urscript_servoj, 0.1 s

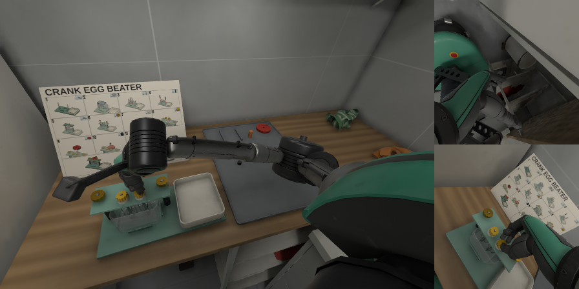R joints 58 37 -59 130 35 -96 61, 414 -44 997, 2 0 -100, 98 19 2, 5, tips 14 37 124, 24 58 126, 6 56 123, -10 40 66, -22 39 60. L joints -23 17 16 81 94 -74 60, 273 231 695, 37 -91 18, -12 15 98, 96, tips 15 12 123, 21 -106 124, 4 -106 125, -13 -107 122, -28 -104 102. Torso joints 288. Base. Head -34 36. Camera 104 -49 1353, 62 -45 -64, -56 -83 4
servoj([1.0111, 0.6527, -1.0373, 2.2760, 0.6182, -1.6837, 1.0723]) # right
rq_move(241) # right
set_thumb([0.014, 0.037, 0.124]) # right
set_index([0.024, 0.058, 0.126]) # right
set_middle([0.006, 0.056, 0.123]) # right
set_ring([-0.010, 0.040, 0.066]) # right
set_little([-0.022, 0.039, 0.060]) # right
servoj([-0.4042, 0.2925, 0.2713, 1.4152, 1.6401, -1.2896, 1.0509]) # left
rq_move(0) # left
set_thumb([0.015, 0.012, 0.123]) # left
set_index([0.021, -0.106, 0.124]) # left
set_middle([0.004, -0.106, 0.125]) # left
set_ring([-0.013, -0.107, 0.122]) # left
set_little([-0.028, -0.104, 0.102]) # left
set_torso([0.288])
set_base([0.000, 0.000, 0.0000])
set_head([-0.5918, 0.6295])

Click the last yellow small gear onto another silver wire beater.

servoj([0.9874, 0.6597, -1.0616, 2.2607, 0.6007, -1.6578, 1.0710]) # right
rq_move(230) # right
set_thumb([0.015, 0.034, 0.125]) # right
set_index([0.024, 0.057, 0.125]) # right
set_middle([0.007, 0.060, 0.127]) # right
servoj([-0.4015, 0.2941, 0.2704, 1.4184, 1.6386, -1.2893, 1.0587]) # left
set_torso([0.286])
set_base([0.000, 0.000, 0.0001])
